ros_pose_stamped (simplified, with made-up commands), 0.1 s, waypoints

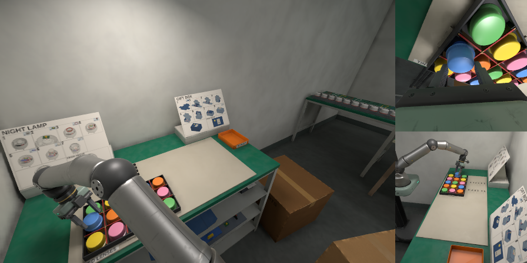R 549 276 80, -29 -29 -91, 70 -71 0, 57. Base. Camera 9 103 708, 73 -45 -52, -52 -85 0
pose: {position: {x: 0.5487, y: 0.2763, z: 0.0802}, orientation: {x: 0.904, y: 0.371, z: -0.196, w: 0.082}}
gripper: {position: 0.0573}
base: {forward: 0.0000, left: 0.0000, turn_left: 0.000}

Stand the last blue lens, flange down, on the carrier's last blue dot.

pose: {position: {x: 0.5488, y: 0.2766, z: 0.0579}, orientation: {x: 0.901, y: 0.377, z: -0.199, w: 0.085}}
gripper: {position: 0.0514}
base: {forward: 0.0004, left: 0.0000, turn_left: 0.000}
